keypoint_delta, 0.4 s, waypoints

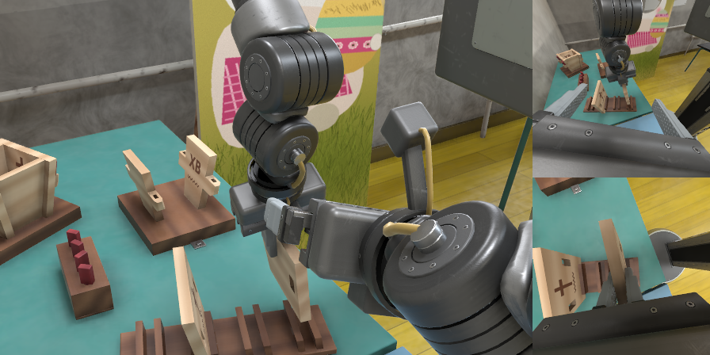R 17 465 660, 4 94 34, 93 -15 32, 15. L 63 277 424, -21 38 90, 96 25 12, 110. Base. Camera 617, 0 48 88, 100 0 0

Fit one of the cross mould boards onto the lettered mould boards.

R480494554484496496447501502 L499500500 B500500500
